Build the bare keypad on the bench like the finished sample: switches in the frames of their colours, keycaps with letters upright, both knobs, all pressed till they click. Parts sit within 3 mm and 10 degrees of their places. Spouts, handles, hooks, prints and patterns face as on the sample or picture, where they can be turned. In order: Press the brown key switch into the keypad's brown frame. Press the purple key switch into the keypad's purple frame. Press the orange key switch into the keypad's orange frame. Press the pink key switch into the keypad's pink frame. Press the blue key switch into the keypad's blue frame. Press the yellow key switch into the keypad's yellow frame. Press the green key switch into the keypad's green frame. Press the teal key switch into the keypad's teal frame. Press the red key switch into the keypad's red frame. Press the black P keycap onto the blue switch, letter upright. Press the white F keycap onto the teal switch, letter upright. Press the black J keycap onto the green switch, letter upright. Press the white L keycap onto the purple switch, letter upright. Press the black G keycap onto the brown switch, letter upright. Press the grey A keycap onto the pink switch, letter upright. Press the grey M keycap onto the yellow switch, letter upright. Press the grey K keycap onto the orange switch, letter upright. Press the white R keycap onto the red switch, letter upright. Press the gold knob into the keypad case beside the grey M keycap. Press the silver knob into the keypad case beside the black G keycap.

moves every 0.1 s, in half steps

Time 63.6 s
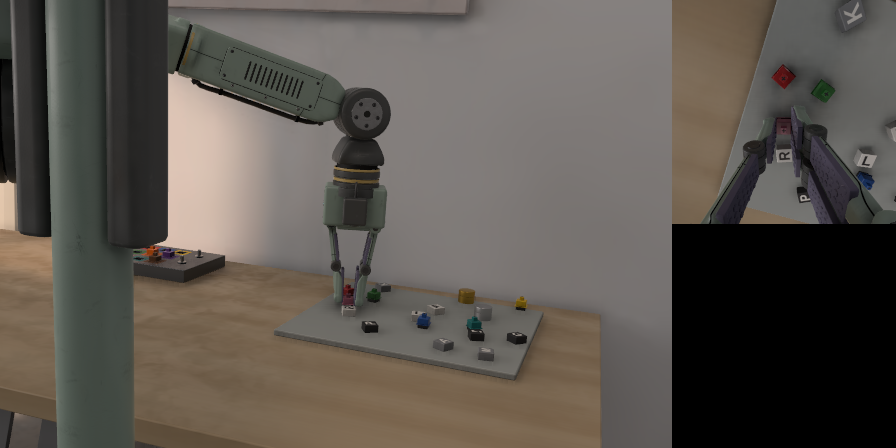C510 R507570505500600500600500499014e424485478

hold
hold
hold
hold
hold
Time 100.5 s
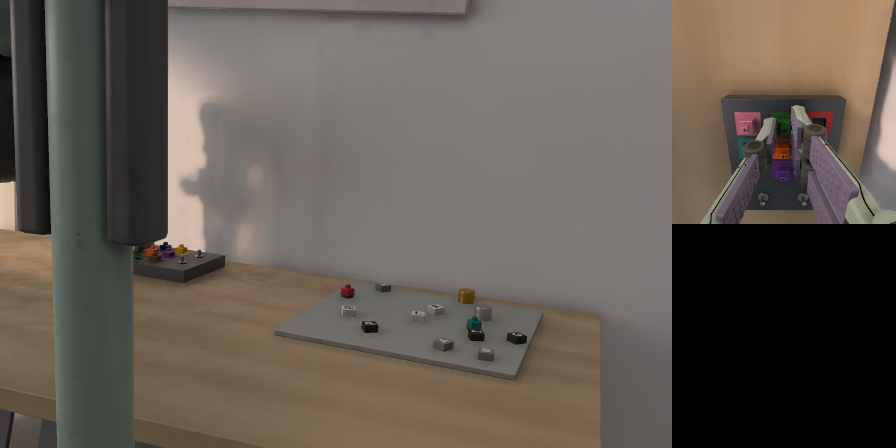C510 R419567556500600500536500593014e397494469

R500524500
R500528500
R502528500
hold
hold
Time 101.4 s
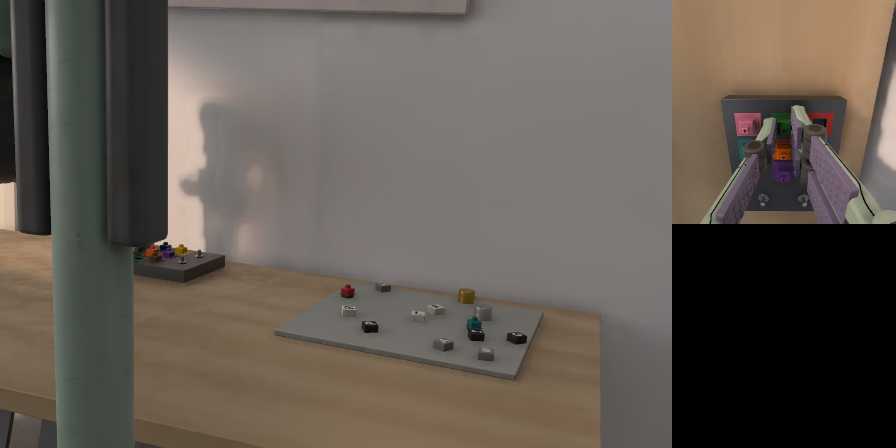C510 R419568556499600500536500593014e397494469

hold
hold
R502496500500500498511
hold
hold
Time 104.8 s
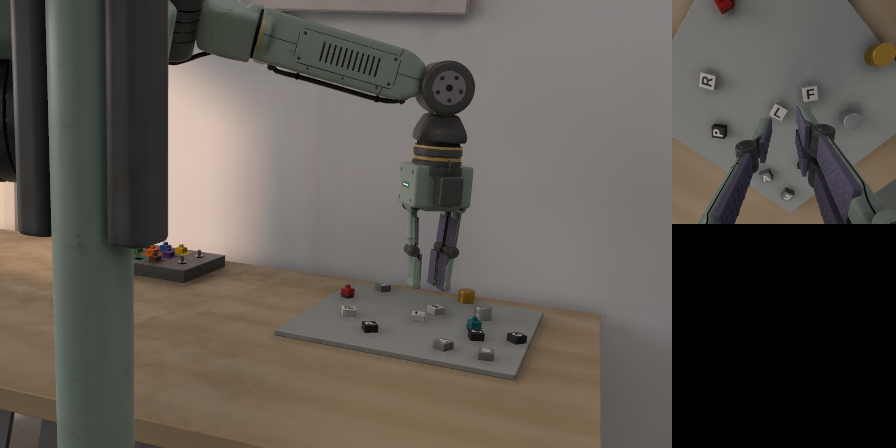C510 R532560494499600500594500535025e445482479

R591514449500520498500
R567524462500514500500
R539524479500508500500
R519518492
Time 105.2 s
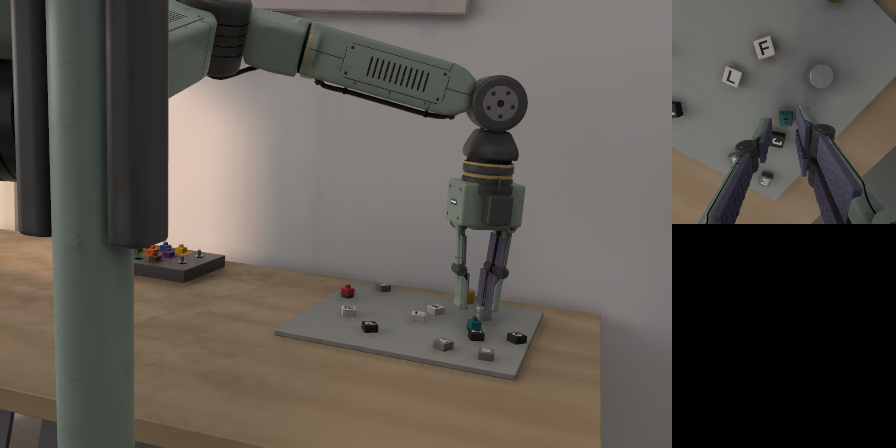C510 R548565485499600500597501524025e459486479

R504512499500502498500
R500504500
hold
hold
R500504500
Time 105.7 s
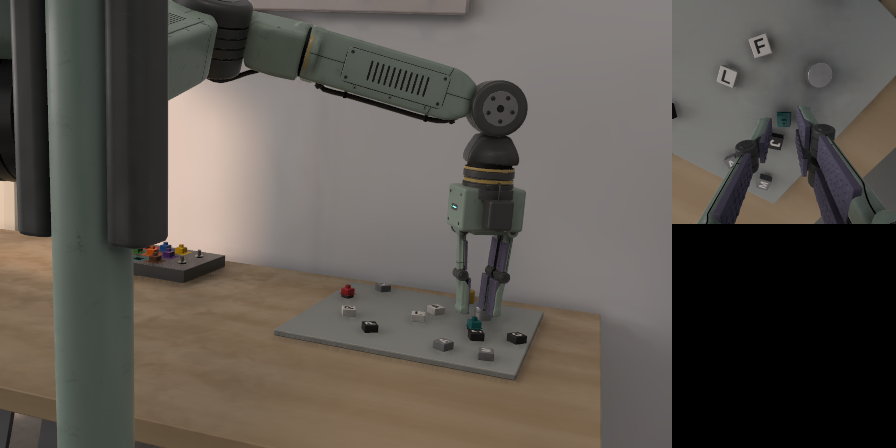C510 R548566485500600500597500523025e459487479

R500510500
R500516500
R500518500
R500516500
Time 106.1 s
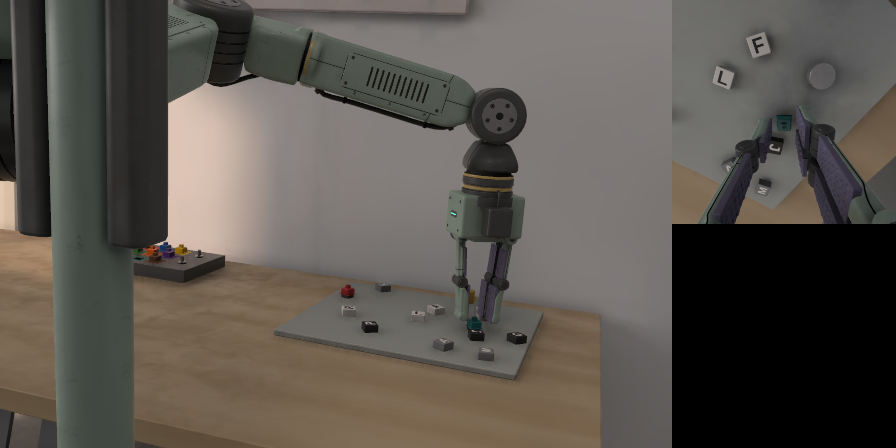C510 R548568485500600500597500523025e460488479

R500512500
hold
hold
hold
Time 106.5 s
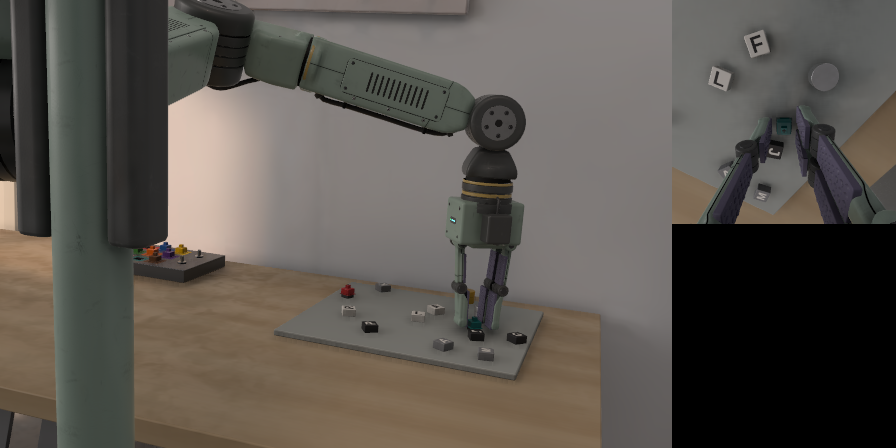C510 R548570485500600500597500523025e460489479

R500500500500498500475
hold
hold
hold
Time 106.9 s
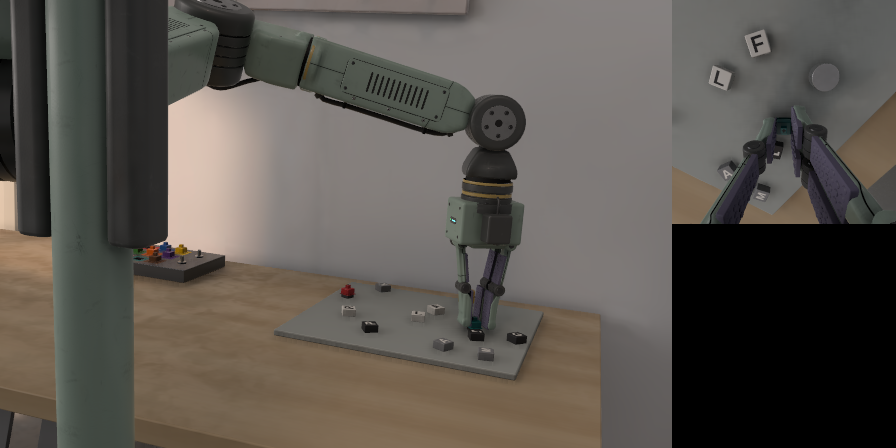C510 R548570485500600500597500524014e460489479

hold
hold
hold
hold
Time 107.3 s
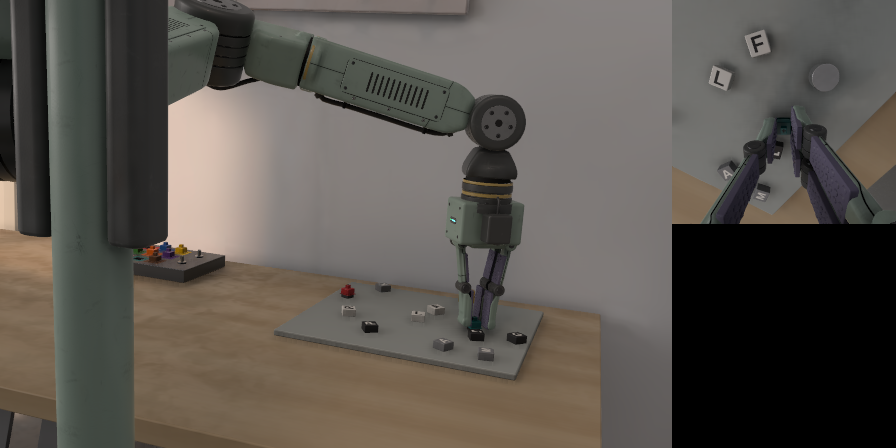C510 R548570485500600500597500524014e460489479

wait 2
R500486500
R498470500
R489454505500498500500
R474450513500494500500
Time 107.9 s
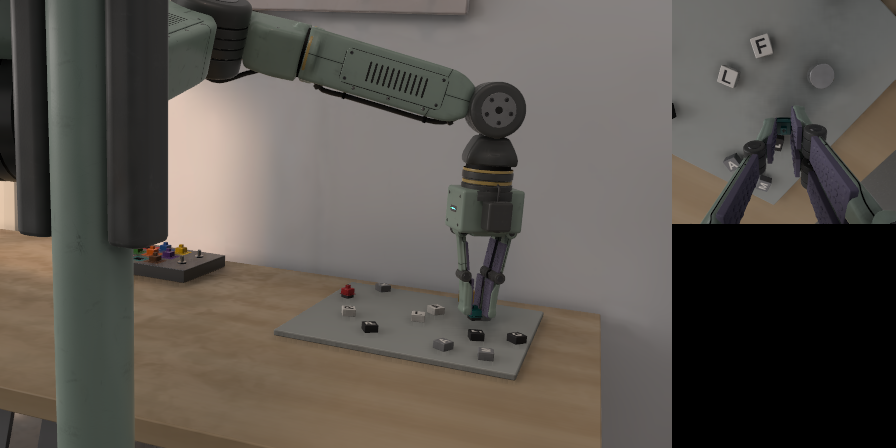C510 R548566485500600500597500524014e459486479

R448464526498488500500
R425484535498484500500
R402498546500478500500
R389500553500476500500
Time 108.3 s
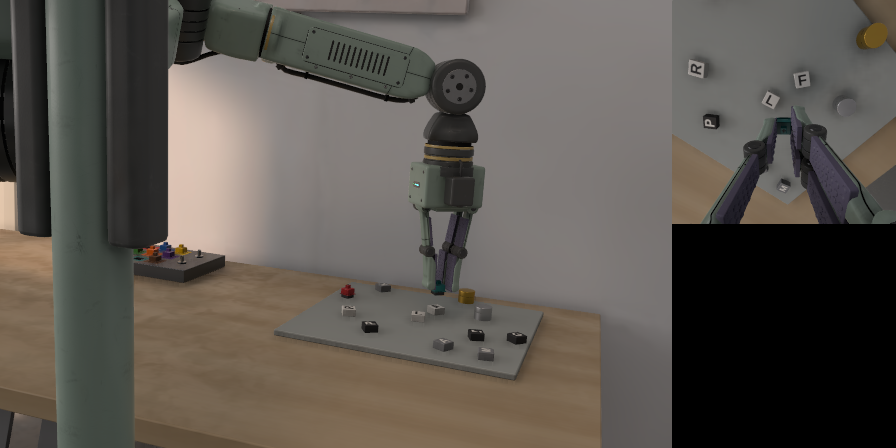C510 R536560491501600500595499533014e445482479

R382500556500474502500e400496494
R384500554498474502500
R384502554500474502500
R384500556500474500500
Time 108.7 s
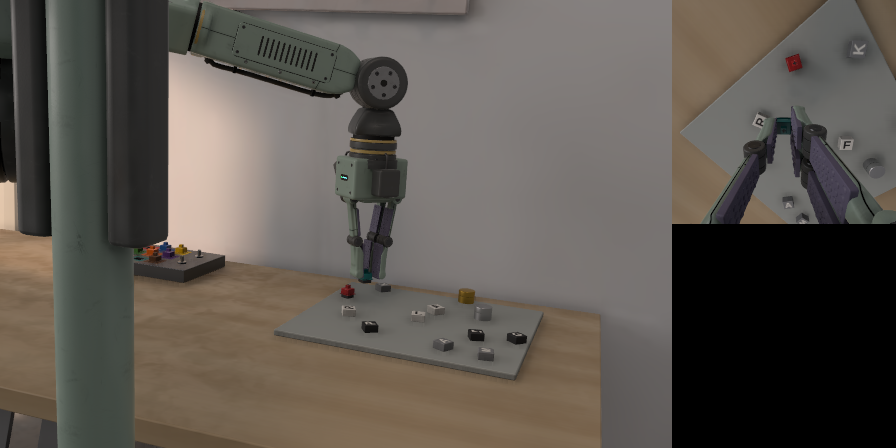C510 R509560504500600500586500551014e424481477

R386500554500476500500
R382500556500474502500
R387500552500474502500
R386500554500474502500
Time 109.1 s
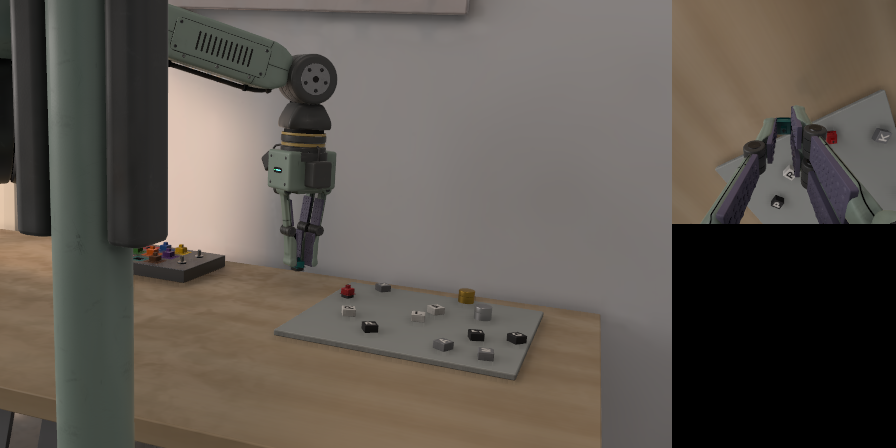C510 R485560515500600500575500566014e408480471

R386500554500474500500
R384502554500474500500
R386500554500474500500
R384500554500476502500
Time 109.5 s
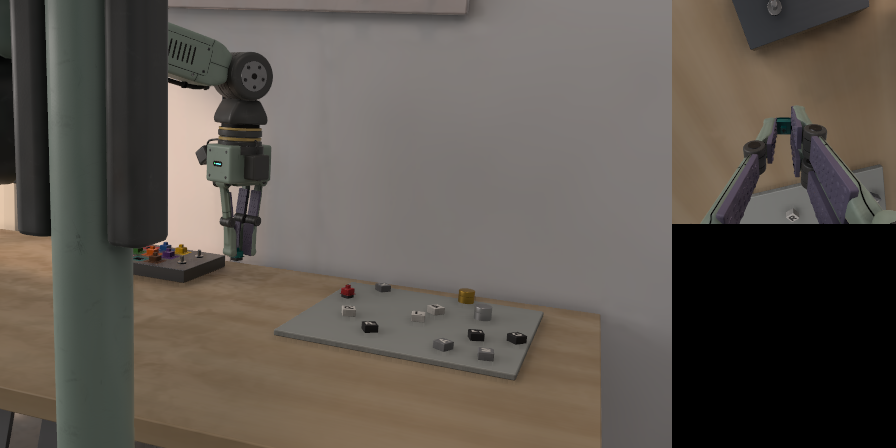C510 R462560526501600499561500579014e397480465

R384500556502474502500
R384502554502474502500
R386502554502474500500
R393504551500476500500
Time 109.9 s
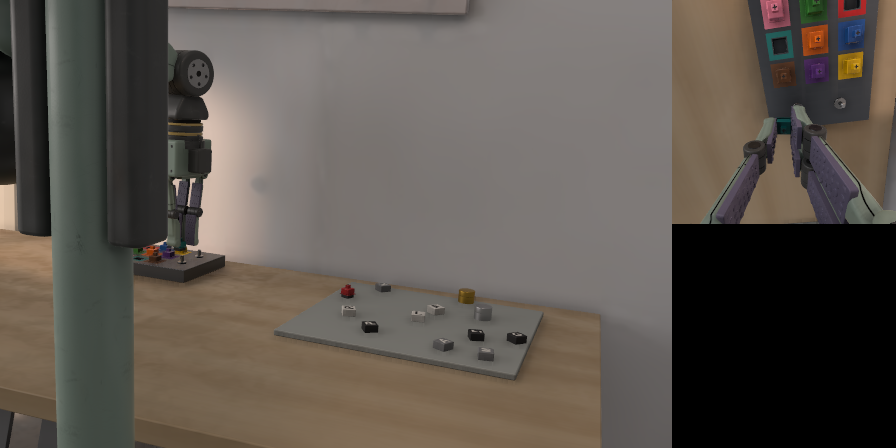C510 R438560537500600500546500589014e391483462

R410514541500480500500
R436524530500486502500
R464526518502492502500
R485520508
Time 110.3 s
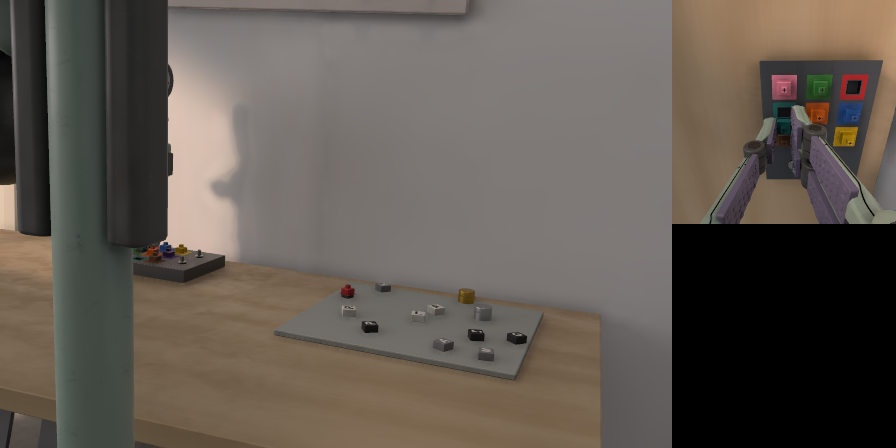C510 R424564544500600499536501593014e389487462

R494512503
hold
hold
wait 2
R502502500
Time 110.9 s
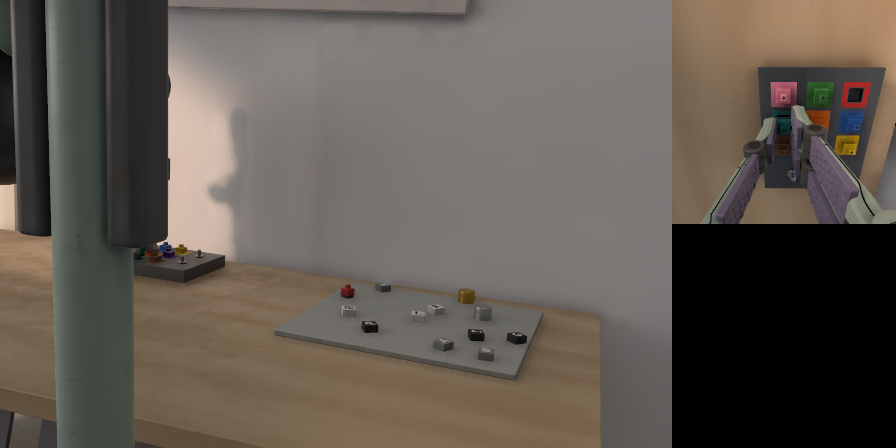C510 R423565544500600500536500593014e389488462

R502504500
R500508498
R500510498
R500512500
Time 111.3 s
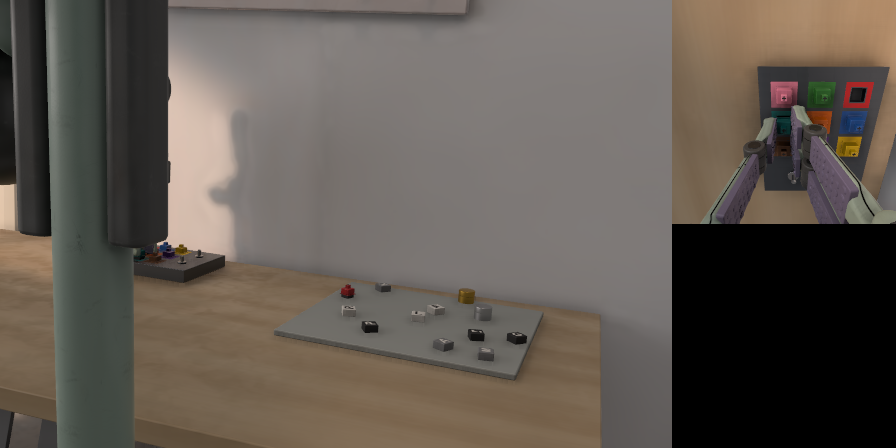C510 R423567544500600500536500593014e389488462

R500510500
R500508500
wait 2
R500512500
R500518500
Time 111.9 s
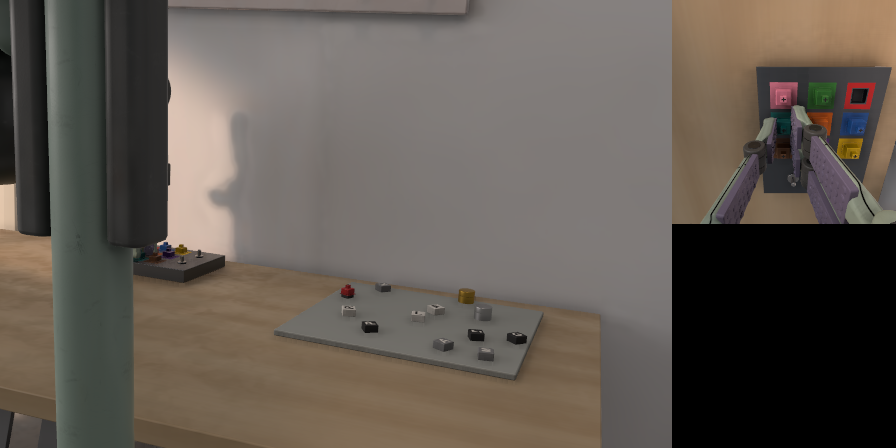C510 R423567544500600500536500593014e389489462

R500524500
R502528500
hold
hold
R500518500
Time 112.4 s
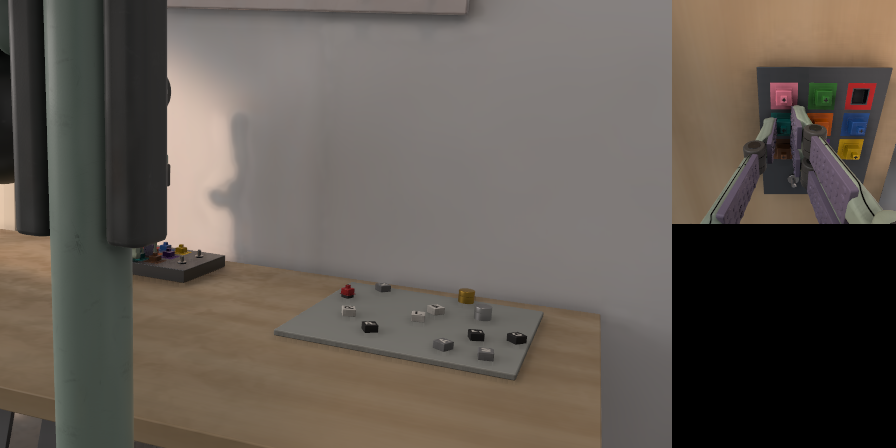C510 R423568544500600500536500593014e389489463

R500508500
R502502500
R502496500
hold
hold
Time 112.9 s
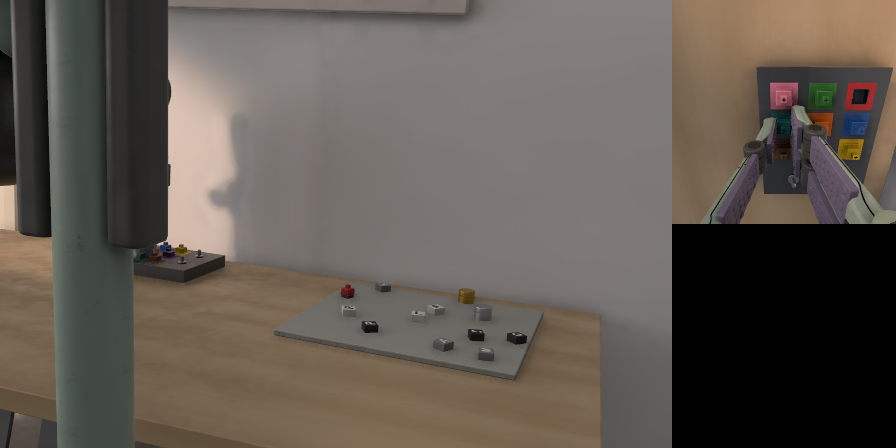C510 R423568544500600500536500593014e389489462

R502496500500500500511
hold
hold
R498500500
